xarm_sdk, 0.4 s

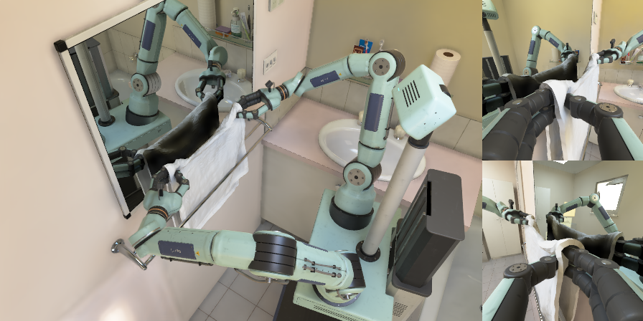R 566 -226 1284, 65 74 -16, 75 -66 0, 0, tips 0 -9 177, 15 7 178, -15 8 179. L 651 157 1284, 26 -95 -16, -96 -27 0, 0, tips 0 10 177, 15 -9 179, -15 -7 178. Camera 152 825 2164, 25 -65 -71, -93 -35 -1
right.set_servo_cartesian([565.9, -226.3, 1284.0, -179.6, -80.8, 48.1])
right.set_gripper_position(0)
right.move_thumb(0.0, -9.3, 177.2)
right.move_index(15.2, 6.7, 178.4)
right.move_middle(-15.2, 7.5, 178.9)
left.set_servo_cartesian([651.3, 157.4, 1283.9, 179.6, -80.7, -74.2])
left.set_gripper_position(0)
left.move_thumb(0.0, 10.3, 176.8)
left.move_index(15.2, -9.4, 178.9)
left.move_middle(-15.2, -6.7, 178.4)

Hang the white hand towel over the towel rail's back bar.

right.set_servo_cartesian([568.5, -224.5, 1223.0, -179.8, -65.1, 48.2])
right.move_thumb(0.0, 21.4, 159.2)
right.move_index(15.2, -16.9, 165.7)
right.move_middle(-15.2, -16.7, 165.8)
left.set_servo_cartesian([653.7, 154.5, 1223.4, 180.2, -65.1, -74.8])
left.move_thumb(0.0, -19.7, 159.4)
left.move_index(15.2, 15.2, 166.1)
left.move_middle(-15.2, 15.7, 165.9)
